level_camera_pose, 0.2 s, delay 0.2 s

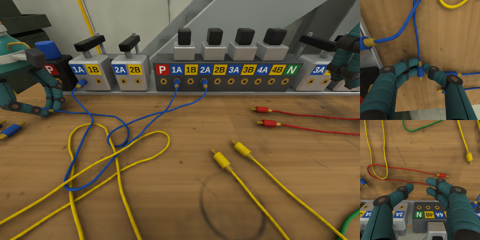R 277 83 190, 0 100 -1, -100 0 -6, 25, tips 0 -22 146, 12 21 146, -12 21 147. L -317 189 244, 0 100 -1, -19 -1 -98, 7, tips 0 13 144, 12 -10 145, -12 -12 145. Base. Head 0 43. Camera 204, 0 68 73, 100 0 0
R569521297500600499400500494025t500500500i500500500m500500500 L421547311500600499481499402007t500500500i500500500m500500500 B500500500 E500500

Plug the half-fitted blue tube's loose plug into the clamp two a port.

R569521298500600499400500494025 L421544311500600499481499402000t500473486i500520491m500521490
